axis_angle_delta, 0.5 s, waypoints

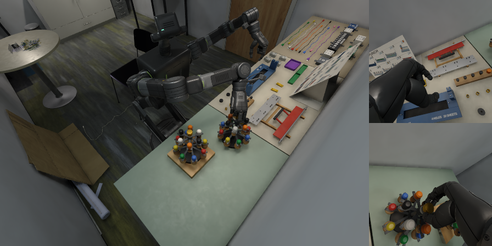R 561 6 213, 0 0 -100, 68 -74 0, 23, tips 16 28 124, 24 66 126, 6 67 125, -10 42 57, -22 41 52. L 399 399 279, 3 -20 -98, -99 -15 0, 21, tips 15 -22 124, 15 -72 126, 6 -43 74, -10 -40 66, -21 -39 59. Base. Camera 788 -553 913, -46 40 -80, 71 70 -6

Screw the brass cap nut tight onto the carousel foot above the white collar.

right position: 0.0 -0.1 -0.1; rotation: 0.00 0.01 1.00 67.2; gripper: 1.6; thumb: 0.0 0.6 -0.1; index: -0.1 -0.6 -0.1; middle: 0.0 -0.3 -0.1; ring: 0.0 -0.1 0.8; little: 0.1 -0.2 0.6
left position: 0.0 0.0 0.0; rotation: 0.97 -0.05 0.23 0.1; gripper: 2.0; thumb: 0.0 0.0 0.0; index: 0.0 0.0 0.0; middle: 0.0 0.0 0.0; ring: 0.0 0.0 0.0; little: -0.1 0.0 -0.1
base: 0.0 0.0 0.0
